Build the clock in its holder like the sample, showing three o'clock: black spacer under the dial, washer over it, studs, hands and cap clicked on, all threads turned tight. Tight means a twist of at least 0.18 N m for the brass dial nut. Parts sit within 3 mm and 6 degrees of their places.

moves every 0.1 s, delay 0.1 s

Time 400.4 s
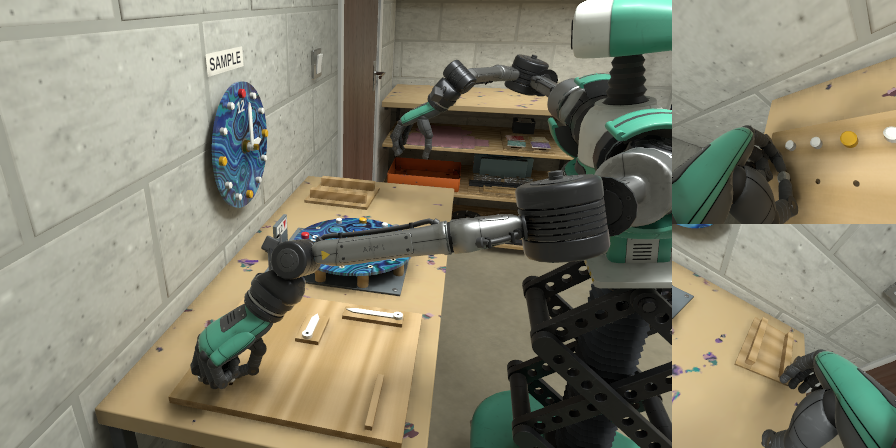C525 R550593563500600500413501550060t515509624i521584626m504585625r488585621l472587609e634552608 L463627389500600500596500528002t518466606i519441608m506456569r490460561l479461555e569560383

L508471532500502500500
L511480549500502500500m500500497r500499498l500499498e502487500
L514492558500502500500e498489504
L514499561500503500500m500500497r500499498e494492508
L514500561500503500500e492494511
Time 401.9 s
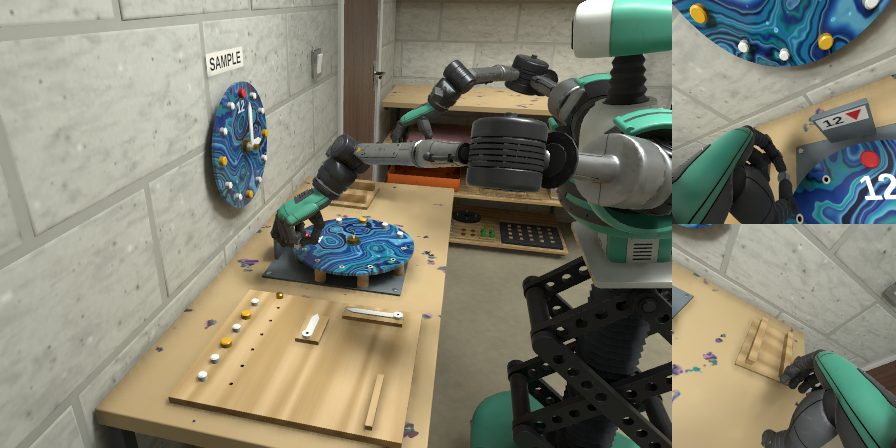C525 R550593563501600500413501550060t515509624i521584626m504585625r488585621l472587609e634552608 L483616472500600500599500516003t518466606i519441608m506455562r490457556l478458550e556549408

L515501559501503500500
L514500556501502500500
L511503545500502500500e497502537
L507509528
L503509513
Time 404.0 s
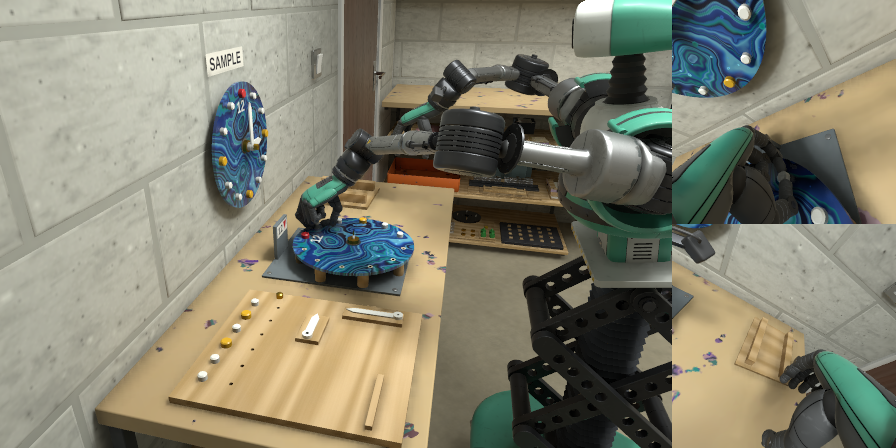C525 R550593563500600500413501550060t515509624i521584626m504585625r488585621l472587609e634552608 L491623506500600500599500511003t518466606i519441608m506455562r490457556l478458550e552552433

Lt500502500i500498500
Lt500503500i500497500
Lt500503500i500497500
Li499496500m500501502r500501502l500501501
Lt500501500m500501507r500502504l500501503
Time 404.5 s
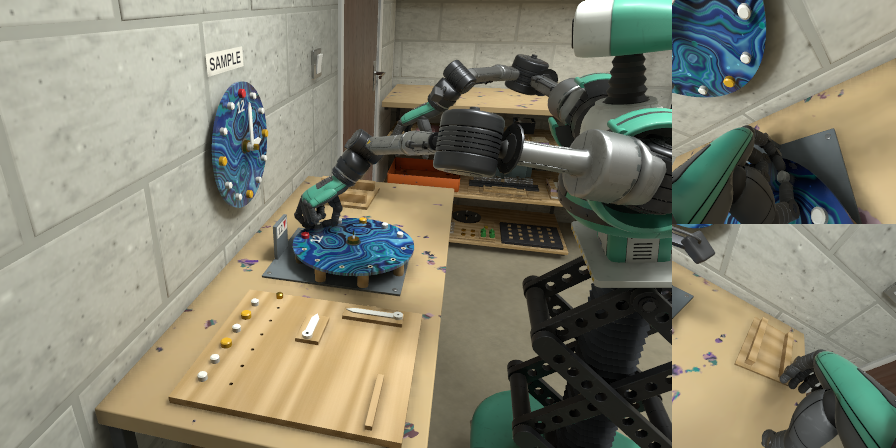C525 R550593563500600500413501550060t515509624i521584626m504585625r488585621l472587609e634552608 L491623505500600500599500511008t518469606i518438608m506455562r490457556l478458550e552552433

L500499500m500501509r500503505l501502506
Lm500501507r500501506l501501503
L498495500m500500505l501502503
L497490500r500500504l501501503
L493490500r500500502
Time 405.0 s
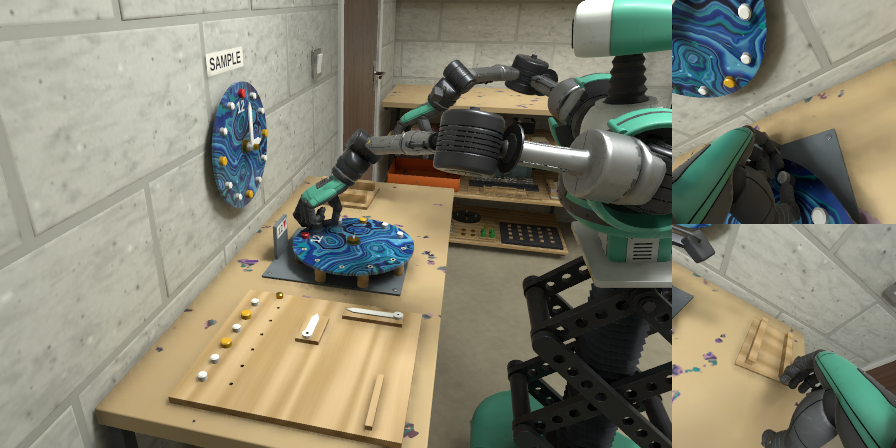C525 R550593563500600500413501550060t515509624i521584626m504585625r488585621l472587609e634552608 L491622505500600500599500511009t518470606i517435608m506457572r490459563l479460556e552552433

L487496499r500500502l500500502
L488505499m500500501
L496511499l500500501
L502513499
L505518499t500502502e499504501
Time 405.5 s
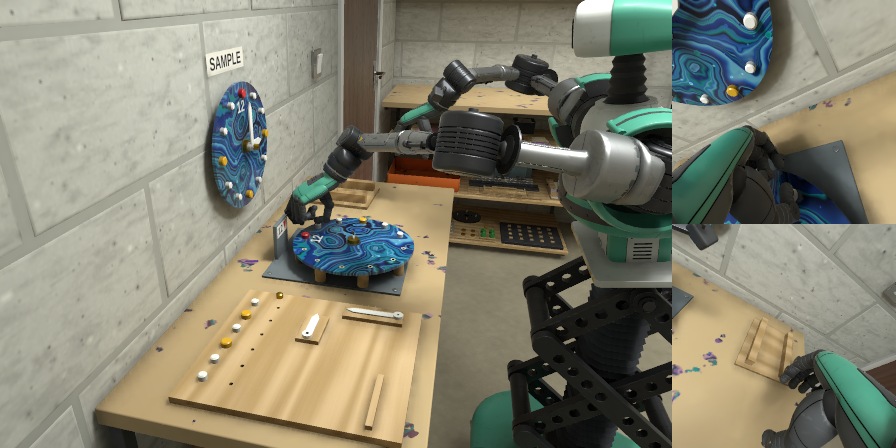C525 R550593563500600500413500550060t515509624i521584626m504585625r488585621l472587609e634552608 L486621505500600500599500511009t517469605i517435608m506457574r490460566l479461559e552553434

L504519498
hold
Lt500508508
Lt501509509
Lt501510509
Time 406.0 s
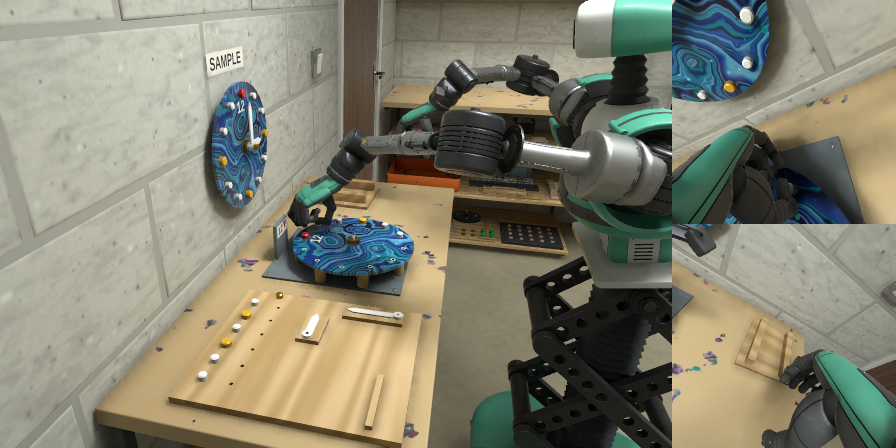C525 R550593563500600500413500550060t515509624i521584626m504585625r488585621l472587609e634552609 L488622506500600501599500511005t517465600i517435608m506457574r490460566l479461559e552553434

L501510498t500507507i500501500
L501500498t500503505i500504498m500500499r500500499l500500499
L498492489t500501504i501506498m500500497r500500497l501500497
L492487473500499500500t500500502i501505498m500500497
L487487456500498501500t500502501i500499501m500500502r500500501l500500502e503491467
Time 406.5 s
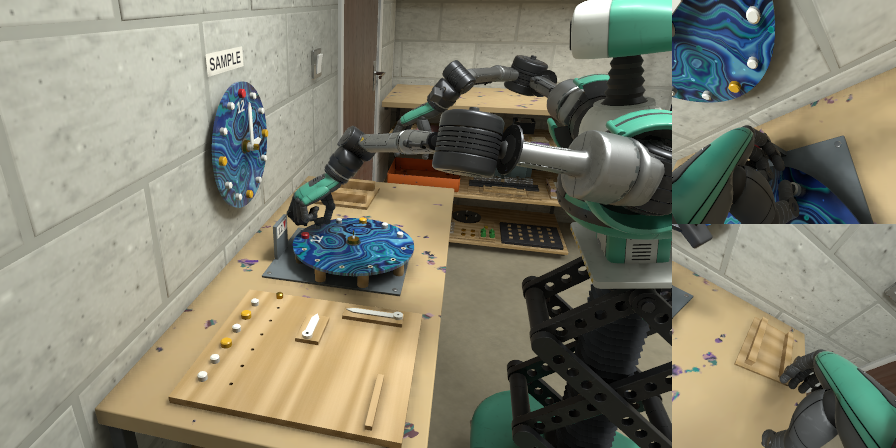C525 R549594563501600500413501550060t515509624i521584626m504585625r488585621l472587609e634552608 L487620503501600500599499511003t518467605i519441606m506457572r490460564l479461557e552552432

L481493441500496501500i499493503m500500502l500500502e505492461
L481500439501497500500i499496502m500500502
L480501439500497500500r500500501l500500501
L480501440500497500500
L481500440500497500500e510502468
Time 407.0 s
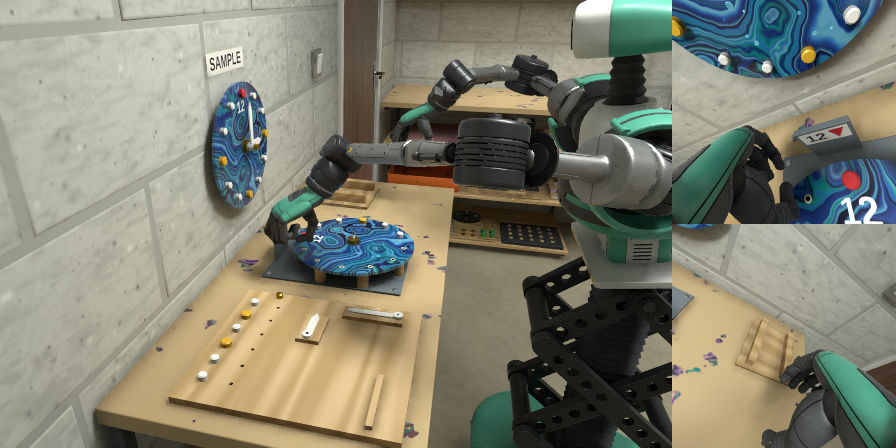C525 R550593562500600500413501550060t515509624i521584626m504585625r488585621l472587609e634552608 L477618473500600500599500516007t518469606i518437608m506457574r490460566l479461559e554551413

L481500439e510503471
L481500439500498500500e510504474
L482503439500497499500e509506478
L481501440500497500500e509505481
L481501440499497500500
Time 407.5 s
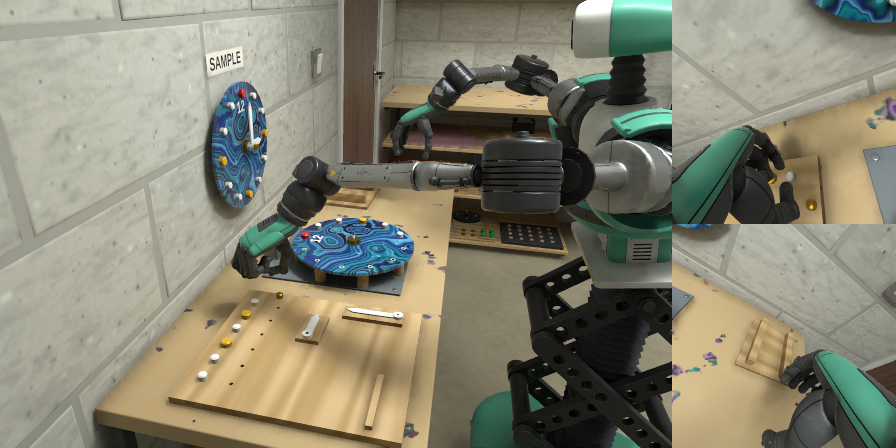C525 R550593563500600500413500550060t515509624i521584626m504585625r488585621l472587609e634552609 L467618441500600501598500521007t518469606i518437608m506457574r490460566l479461560e560553398

L481501439499497500500
L481501440500497500500
L481502439500497500500
L482502440500497500500e499508501
L482504441500497500500e494509509
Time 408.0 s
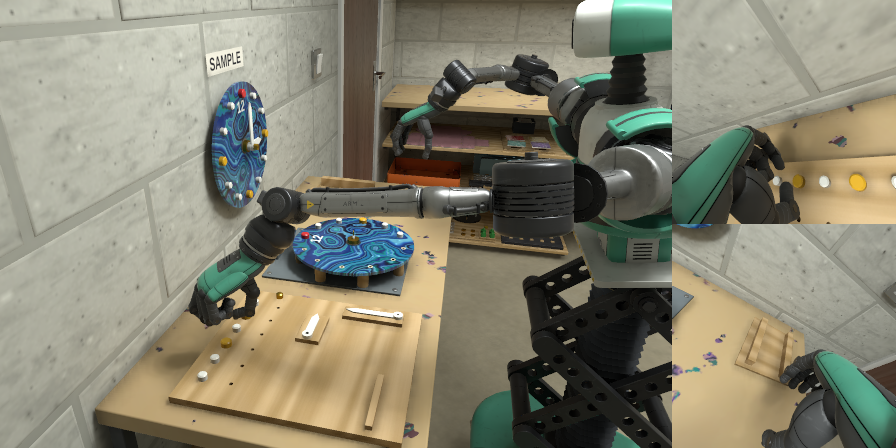C525 R550593563500600500413500550060t515509624i521584626m504585625r488585621l472587609e634552608 L457619408501600501597499526007t518469606i518437608m506457574r490460566l479461560e562558392

L485512453
L491524473
L496528490
L499522498
L500512500
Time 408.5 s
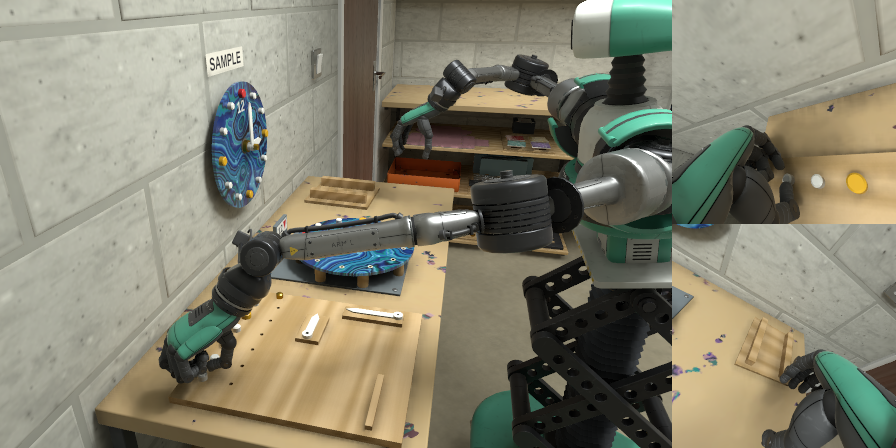C525 R550593563500600500413500550060t515509624i521584626m504585625r488585621l472587609e634552608 L451628391501600500596499528007t518469606i518437608m506457574r490460566l479461560e559565397

hold
L501501501
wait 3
L500500500
hold
hold
Lt500495500i501505500
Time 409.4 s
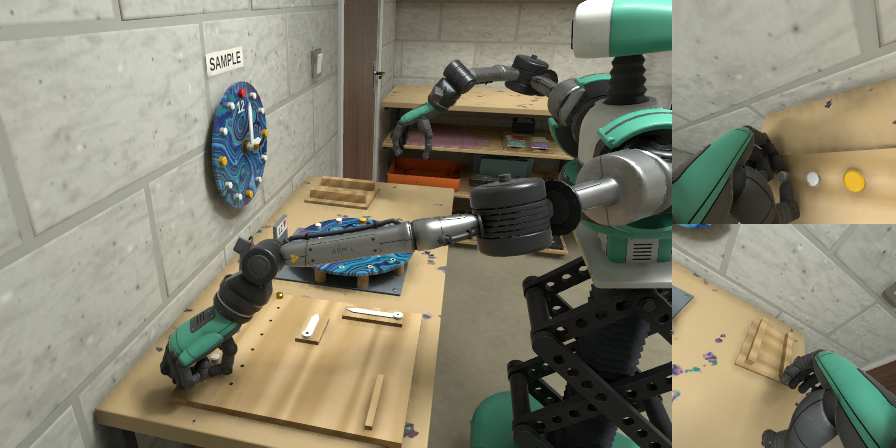C525 R550593563500600500413501550060t515509624i521584626m504585625r488585621l472587609e634552608 L452630391500600500596500528007t518469606i518437608m506457574r490460566l479461560e559567398

L500499500
Li501505500
Lt500502500i500501500
Lt500499498i500503498m500499499r500500499l500499499
Lt500496497i500505497m500500497r500500497l501500497
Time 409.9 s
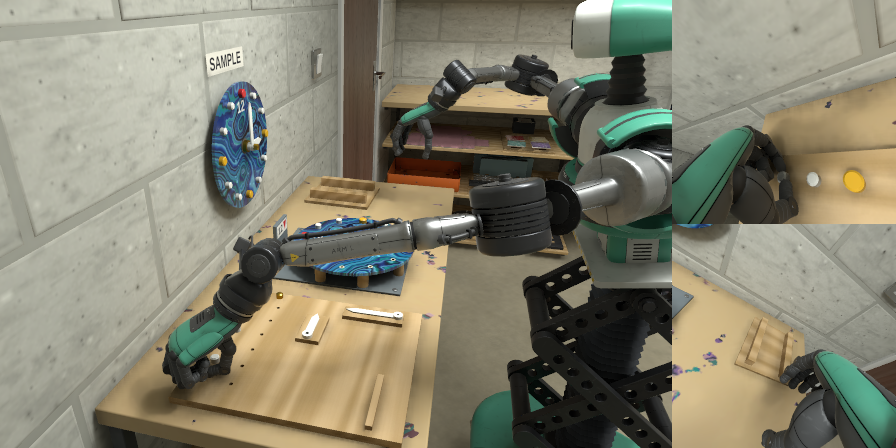C525 R550593563500600500413501550060t515509624i521584626m504585625r488585621l472587609e634552609 L452630391500600500596500528003t518467607i519441608m506457574r490460566l479461560e559567398

L500497500m500500497l501500497
L500492500t501495499i501505498m500500497r500500497l501499497
L501482501m500500497r500500497l501500497
L501471501t501495498m500500497r500500497l500500498
L508468508m500500497r500500497l500500498
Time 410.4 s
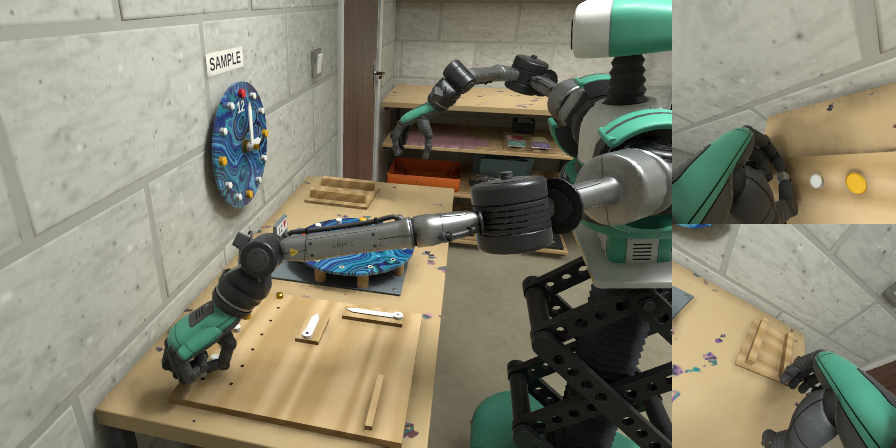C525 R550593563500600500413501550060t515509624i521584626m504585625r488585621l472587609e634552609 L451627391500600500596500528002t518466606i518441608m506457570r490460562l479460555e559565397

L521475520
L531483530m500500497r500499497l500499498e523480469
L539491537500500500500e524485471
L544497542500500500500e522491475
L546501545t500495498m500499498r499499499l500499499e519496480
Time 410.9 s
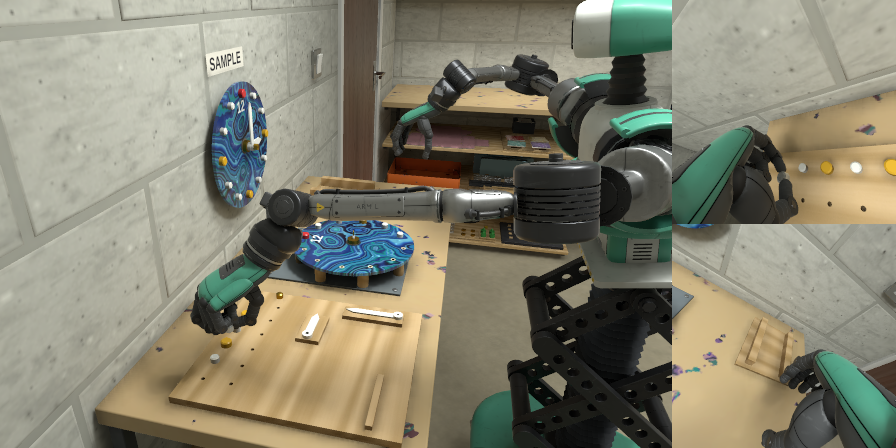C525 R550593563500600500413501550060t515509624i521584626m504585625r488585621l472587609e634552608 L463615403500600500596500528002t518466606i518441608m506457565r491459558l479460552e568556384

L546501546e514497486
L546501546e509497491
L546501546i501506497m500499499r500499499l500499499e506497495
L546501546500500500500e502498498
L546501546e499498502
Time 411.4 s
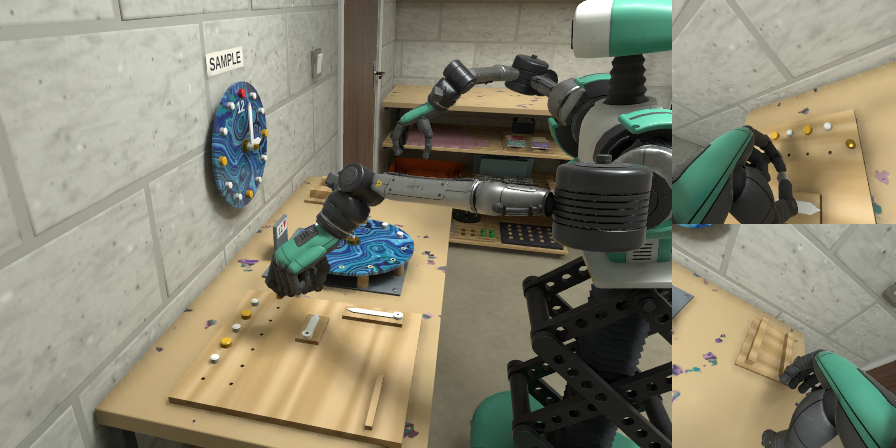C525 R550593563501600500413501550060t515509624i521584626m504585625r488585621l472587609e634552608 L488616427499600500596501528003t517466606i518441608m506455563r490458557l478458551e576554377

L546501546e494496507
L546501546e489493513
L546501546e486492516
L546501546e483491520
L545501544e481490525
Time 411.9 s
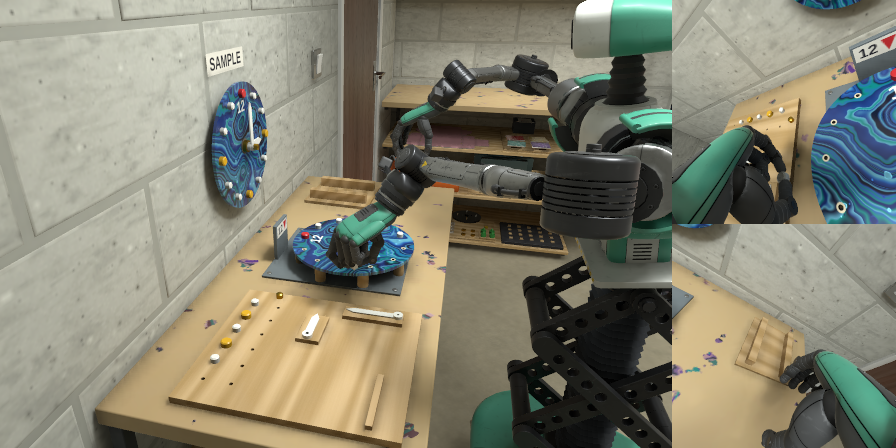C525 R550593563500600500413501550060t515509624i521584626m504585625r488585621l472587609e634552608 L512616451499600500596501528003t517466606i518441608m506455563r490458556l478458551e572551381

L541502540e481489527
L528508529
L515512516
L506510506501500499500
hold
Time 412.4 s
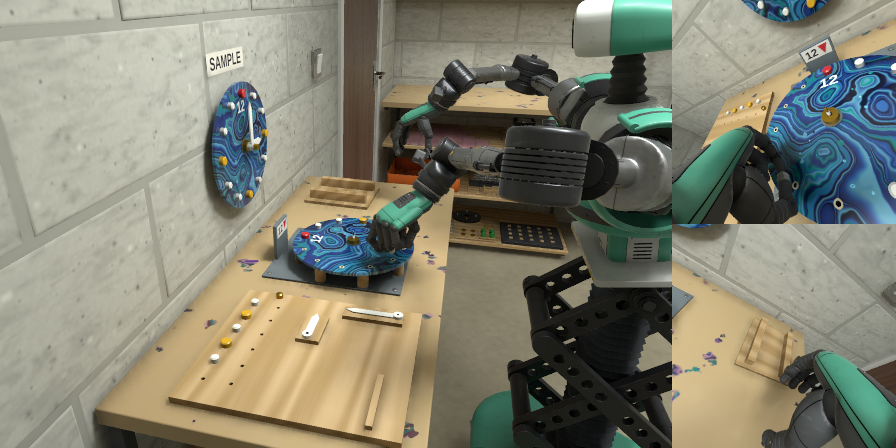C525 R550593563500600500413501550060t515509624i521584626m504585625r488585621l472587609e634552608 L530619468500600499596501528003t517466606i518441608m506455562r490458556l478458551e564548393

hold
hold
hold
L501502500
L501505500
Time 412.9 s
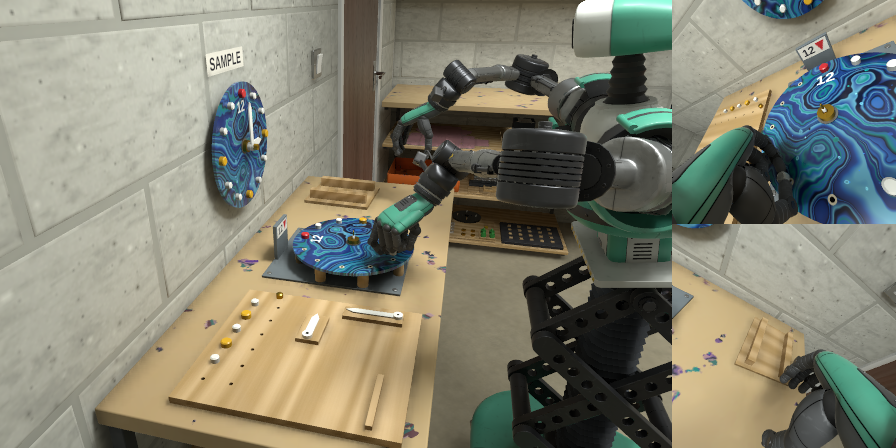C525 R550593563500600500413501550060t515509624i521584626m504585625r488585621l472587609e634552608 L530620468500600500596500528003t517466606i518441608m506455562r490458556l478458551e563549393

L501507500
L500507500
L500505499
hold
hold
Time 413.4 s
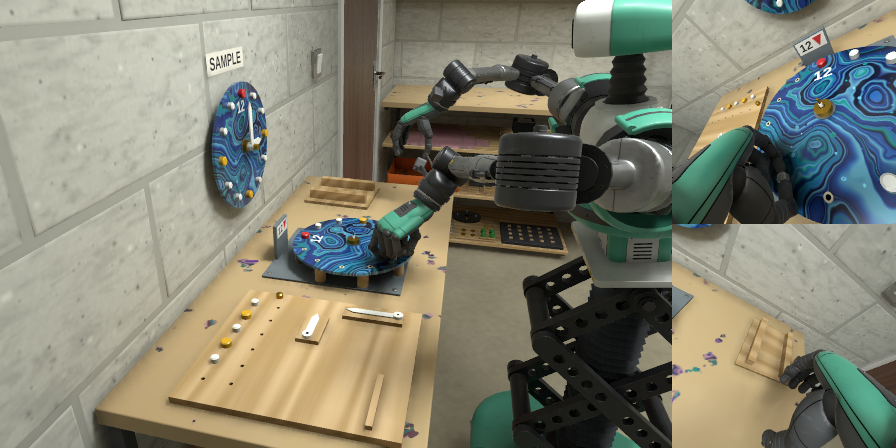C525 R550593563500600500413501550060t515509624i521584626m504585625r488585621l472587609e634552608 L530623468500600500596500528003t517466606i518442608m506455562r490458556l478458551e563550393

hold
L500500500t500497499i500503499
Lt500499500i500501500
Lt500501500i500499500
Lt500502500i500498500
Lt500503500i500497500
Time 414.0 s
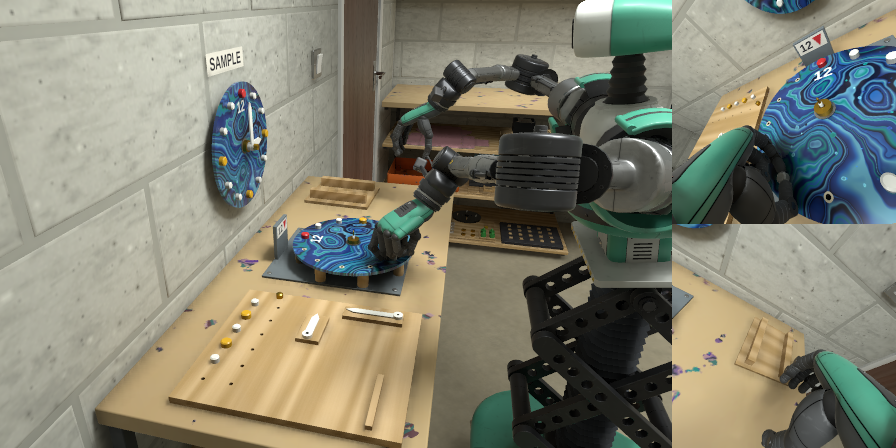C525 R550593563500600500413501550060t515509624i521584626m504585625r488585621l472587609e634552608 L530623468500600500596500528004t517467606i518441608m506455562r490458556l478458551e563550393

Lt500503501i500497500
Lt500503500i499496500m500500501r500500501l500500501
Lt500501500m500501505r500500503l500502503
Lm500502507r500501503l501503505
Lm500502508r500502507l500501503
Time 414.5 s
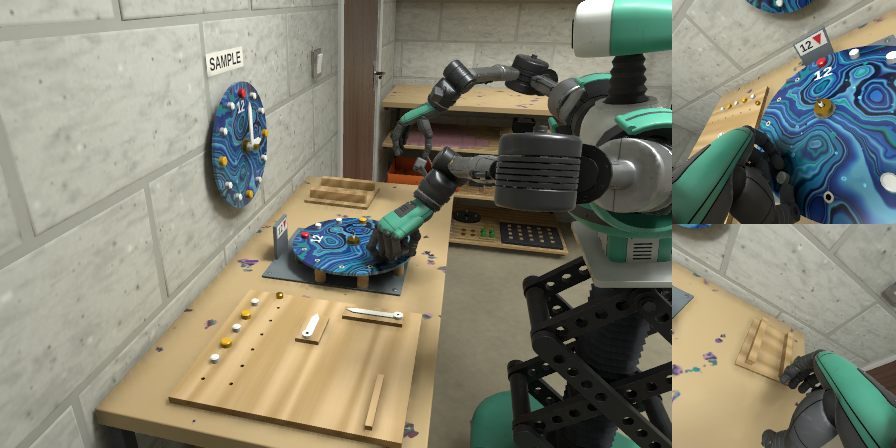C525 R550593563500600500413501550060t515509624i521584626m504585625r488585621l472587609e634552608 L530623468500600500596500528010t517471606i517436608m506456566r490458558l478459553e563550393

Lm500500506l501502503
L500499500r500500503l501501503
L499495500m500499502r500500502
L497490499r500500502l500500502
L493490498m500500501
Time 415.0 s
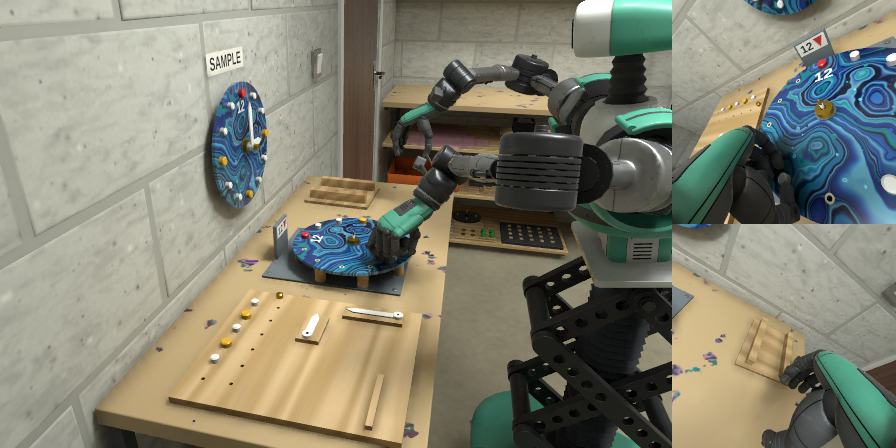C525 R550593563500600500413501550060t515509624i521584626m504585625r488585621l472587609e634552608 L530622468500600500596500528010t517471606i517435608m506456573r490460565l479461558e563550393

L488497497l500500501
L489504497
L496510498
L503513499
L505518499e497503504
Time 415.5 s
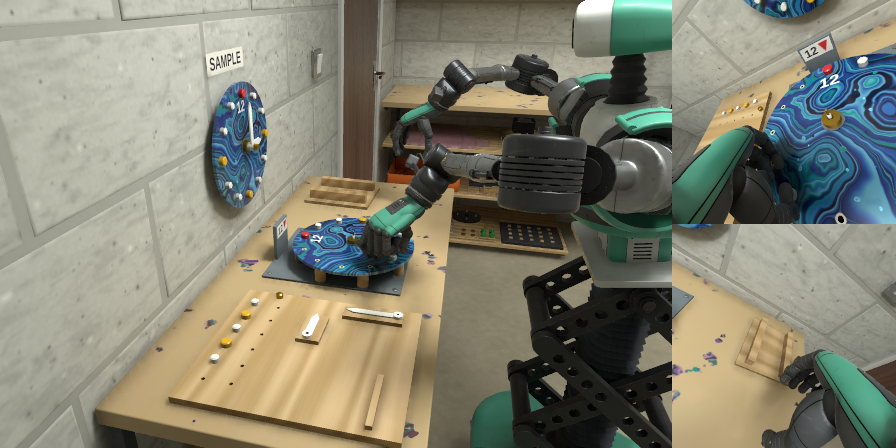C525 R550593563500600500413500550060t515509624i521584626m504585625r488585621l472587609e634552608 L526621467500600501596500528008t517469604i517435608m506456574r490460566l479461559e564550392

L504519499t501503504
Lt501506507
Lt501508509
Lt502510510
Lt502511511
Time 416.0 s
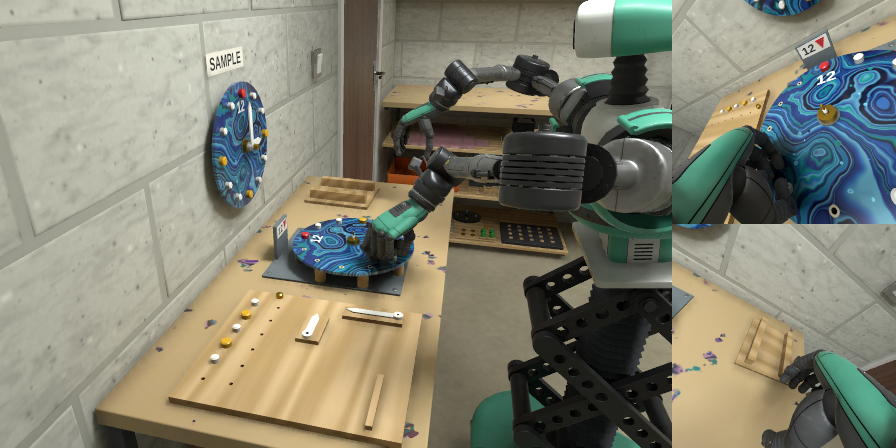C525 R550593563500600500413500550060t515509624i521584626m504585625r488585621l472587609e634552609 L527623468499600501596500528005t517465600i517435608m506456574r490460566l479461559e563550393

L501509497t501507507i500502499
L501497497t501503505i501504498m500500499r500500499l500499499
L493490491t500501504i501506498m500500497r500500497l501499497
L479486480t500499501i501505498m500500497
L466487468t500502501i500498501m500500502r500500502l500500502
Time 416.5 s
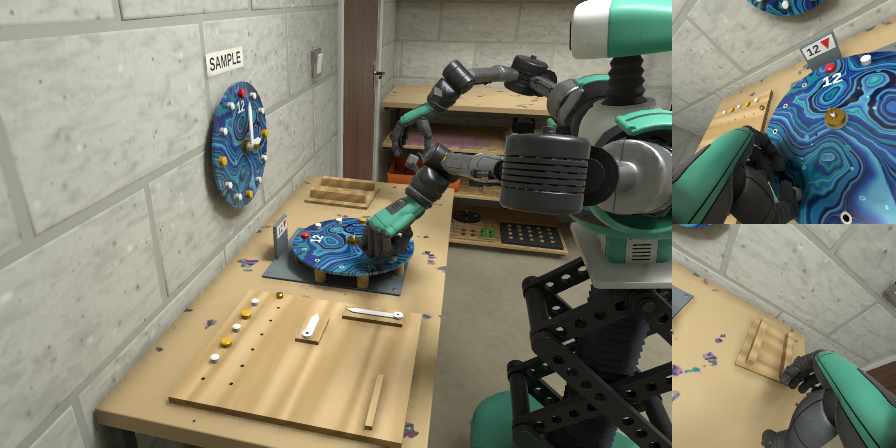C525 R549594563501600500413501550060t515509624i521584626m504585625r488585621l472587609e634552608 L525620465501600500596499528004t518467605i518440606m507456572r490460564l479461557e564550391

L457494459i499496502m500500502r500500502l500500502e517504479
L452500455499500500500m500500502r500500502
L450501455l500500501
L450501455
L451501455e504504495
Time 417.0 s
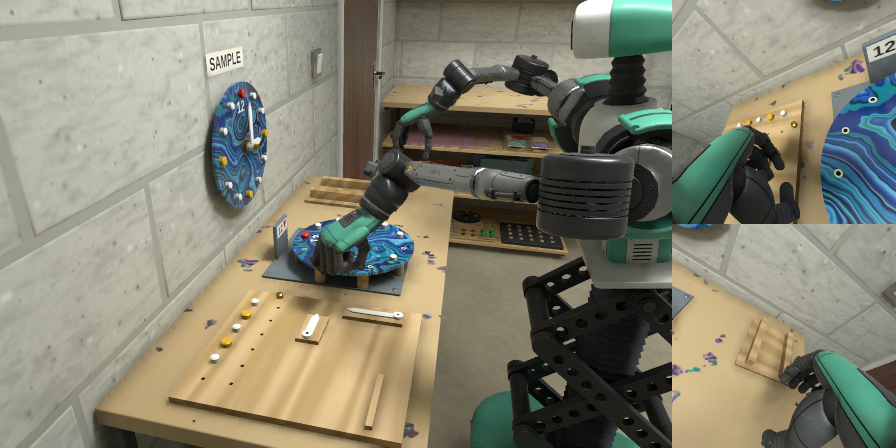C525 R550593563500600500413500550060t515509624i521584626m504585625r488585621l472587609e634552609 L501618443501600500596499528008t518469606i518437608m507457574r490460566l479461559e572552381

L451501455e500502500
L451501456e496501504
L451502456
L450502456
L451502456500500500500
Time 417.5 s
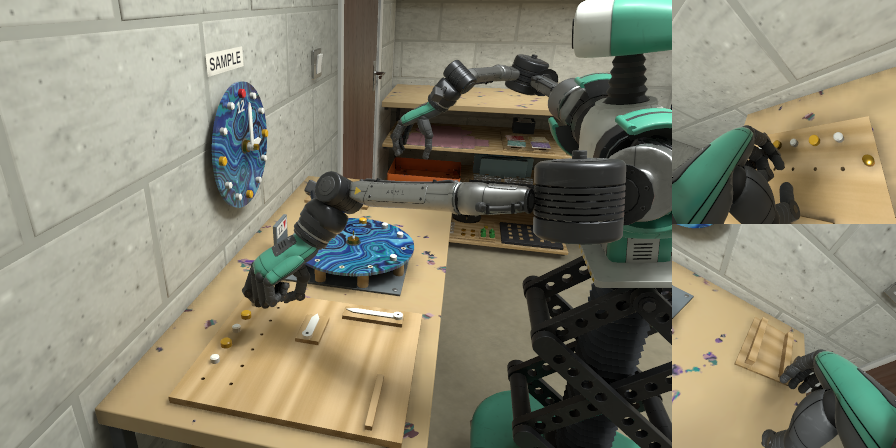C525 R550593563500600500413500550060t515509624i521584626m504585625r488585621l472587609e634552608 L474618419501600500596500528008t518469606i518437608m507457574r490460566l478461559e571554381

L451503457
L459510465
L474524478
L488529490
L496523498e495508508
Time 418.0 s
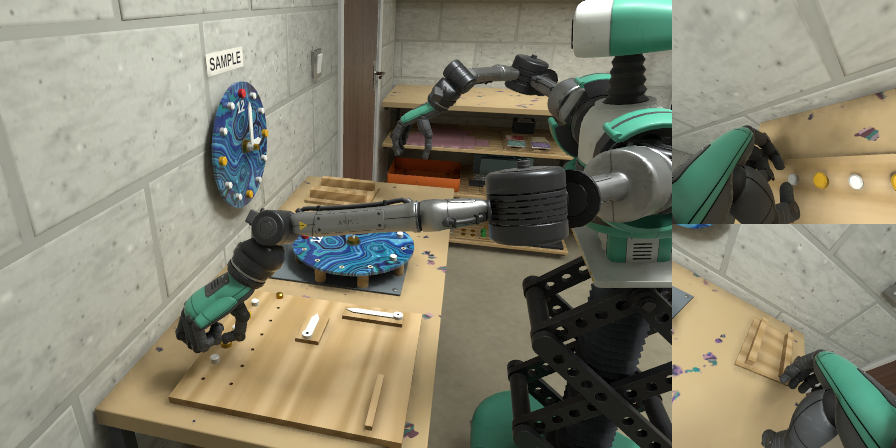C525 R550593563500600500413500550060t515509624i521584626m504585625r488585621l472587609e634552608 L455625401501600500596499528008t518469606i518437608m507456574r490460566l478461559e561561393

L499513501
hold
hold
hold
hold
L500500500t500495500i501505500
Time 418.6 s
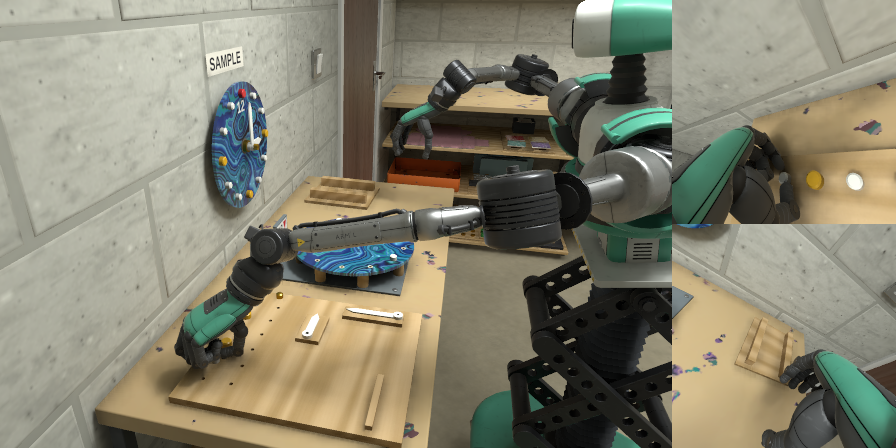C525 R550593563500600500413501550060t515509624i521584626m504585625r488585621l472587609e634552608 L454630401500600500596500528008t518469606i518437608m507456574r490460566l478461559e560563395

hold
Li501505500
Lt500503500
L500501500t500500499i500502498
Lt500497498i500504497m500500497r500500497l500500498
